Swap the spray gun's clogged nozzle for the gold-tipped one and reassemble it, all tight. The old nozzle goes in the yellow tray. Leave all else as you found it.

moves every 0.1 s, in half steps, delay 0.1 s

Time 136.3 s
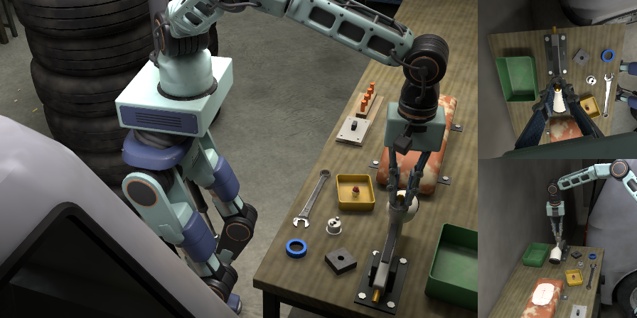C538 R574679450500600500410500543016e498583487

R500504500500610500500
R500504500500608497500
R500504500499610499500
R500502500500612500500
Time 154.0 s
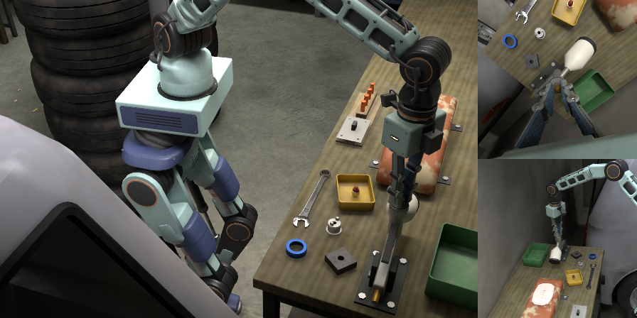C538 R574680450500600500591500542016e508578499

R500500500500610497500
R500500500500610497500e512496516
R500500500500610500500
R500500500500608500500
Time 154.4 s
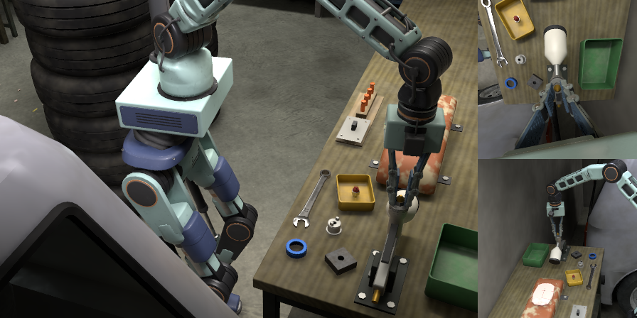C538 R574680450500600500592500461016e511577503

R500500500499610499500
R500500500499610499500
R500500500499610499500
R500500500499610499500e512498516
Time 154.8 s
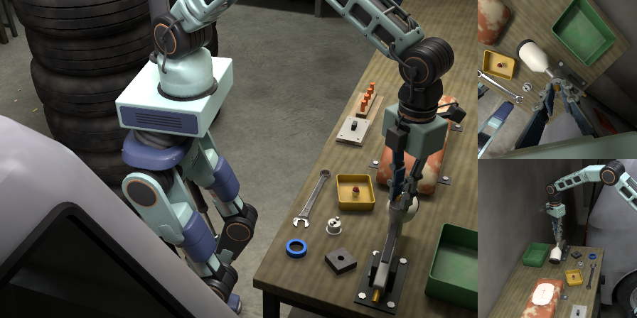C538 R574680450500600500534500406016e516577507

R500500500499610499500
R499500501499608499500
R499500501500594500500
R499500501500572500500
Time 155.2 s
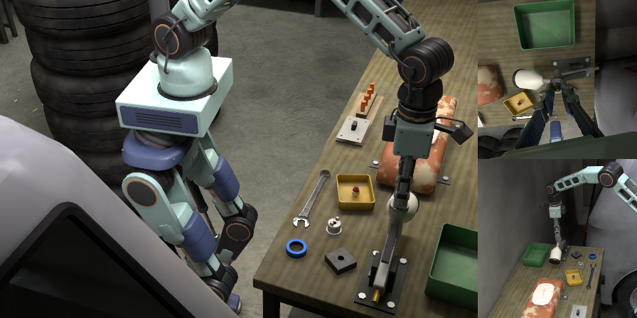C538 R574680450500600500458500409016e519577511

R499500501500540500500
hold
hold
R499500501500500500512
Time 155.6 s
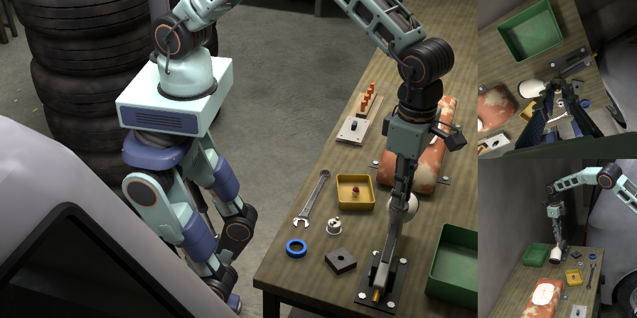C538 R574680450500600500443500418016e520578512

hold
hold
hold
R501498499500494500500
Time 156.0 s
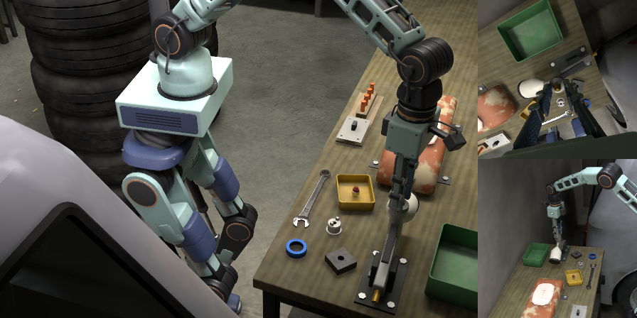C538 R574680450500600500443500418028e520577512

R501498499500472500500
R500500500500444500500
R500500500500418500500
R500500500500400500500
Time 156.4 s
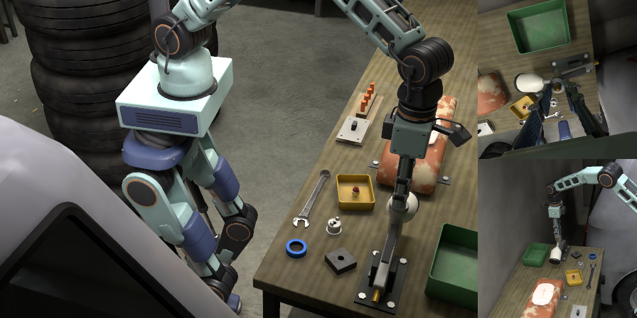C538 R574680450500600500478500403028e518577510

R500500500500392500500
R500500500500388500500
R500500500500392500500e478500477
R500500500499390501500
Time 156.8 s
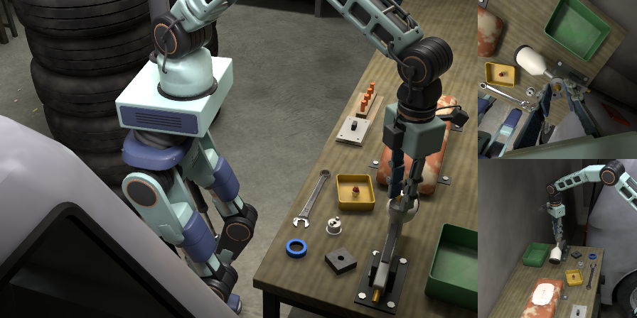C538 R574680450500600500556500417028e514577506

R499500499499390501500
R500500500501390501500
R500502500501390501500
R500502500500390500500e479502475
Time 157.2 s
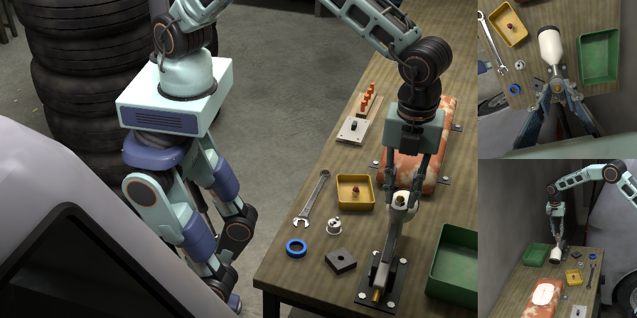C538 R574680450500600500599500485028e510577502

R500500500500390500500
R499498499499392501500
R500500500499390501500
R501500501501390501500
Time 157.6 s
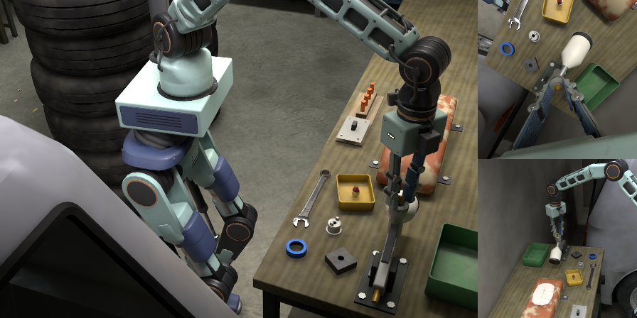C538 R574680450500600499578500562028e506578497

R500500500501388501500e479512473
R500500500500392500500
R499500501500392500500
R500500500500390500500
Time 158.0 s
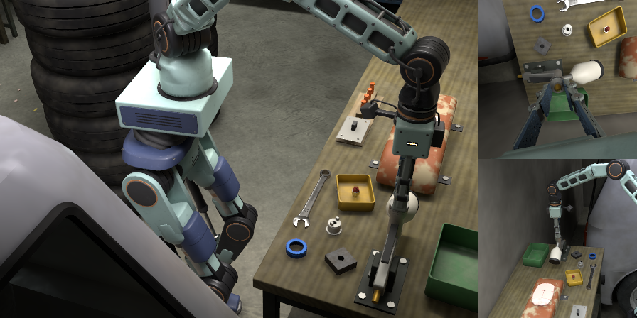C538 R574680450500600500507500600028e502580492

R501502499499390501500
R500502500499392501500
R501500501500390503500e482518476
R499500499501388501500
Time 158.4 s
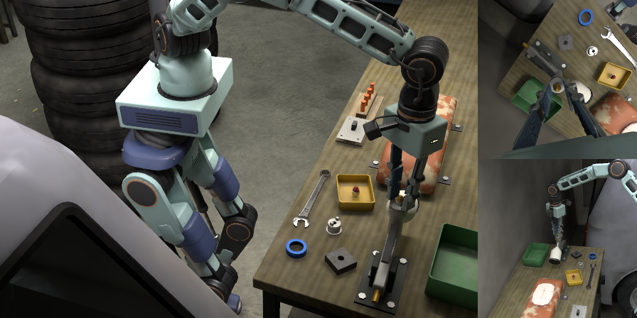C538 R574680450500600500431500573028e499582488

R499500499501390501500
R500500500500392500500
R501500501500390500500
R500502500500390500500
